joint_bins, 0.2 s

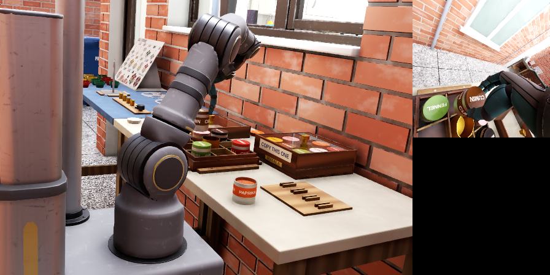R joints -11 25 38 78 22 77 -86, 330 350 948, 0 0 -100, -61 79 0, 44, tips 12 11 104, 18 68 105, 4 67 105. Torso joints 400. Base. Camera -225 -713 1175, 46 85 -25, 88 -46 9

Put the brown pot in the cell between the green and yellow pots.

125 134 130 130 126 125 119 92 128 128 128 128 128 128 128 128 128 128 128 128 128
